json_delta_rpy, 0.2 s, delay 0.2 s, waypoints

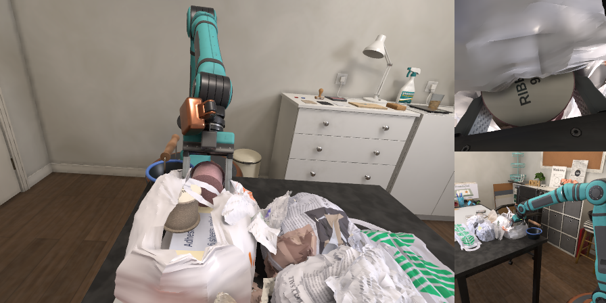R 850 97 93, 58 1 -82, -2 100 0, 78. Camera 1284 110 364, -92 5 -39, 2 100 8

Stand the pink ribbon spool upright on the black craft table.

{"arm": {"position": {"x": -0.2, "y": 0.3, "z": 9.6}, "rotation": {"roll": 0.0, "pitch": -0.4, "yaw": 0.0}, "grip": 0.63}}
